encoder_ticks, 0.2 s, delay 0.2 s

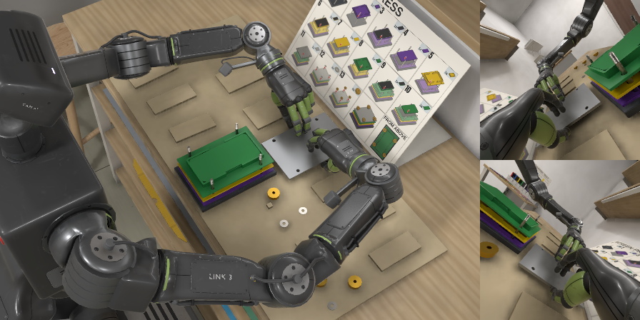R joints 63 25 -56 50 122 -71 -85, 587 -80 31, 5 47 -88, -1 88 47, 29, tips 15 25 124, 24 69 126, 6 70 126, -10 40 66, -22 39 59. L joints 61 18 -51 51 112 -69 -80, 587 17 31, 6 -47 -88, 2 88 -47, 30, tips 15 -25 124, 24 -69 126, 6 -70 126, -10 -40 66, -21 -39 60. Torso joints 336. Base. Camera 3 -709 1191, 30 50 -81, 86 -52 0
2763,2334,1405,2619,3439,1235,1077,29,15,25,124,24,69,126,6,70,126,-10,40,66,-22,39,59,2740,2248,1471,2628,3328,1265,1136,30,15,-25,124,24,-69,126,6,-70,126,-10,-40,66,-21,-39,60,336,0,0,2048

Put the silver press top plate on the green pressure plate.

2763,2319,1404,2616,3432,1244,1083,20,15,24,125,24,69,126,6,70,126,-11,40,66,-21,39,59,2742,2232,1468,2619,3321,1272,1139,30,15,-24,124,24,-69,126,6,-70,126,-10,-40,66,-21,-39,60,336,0,0,2048
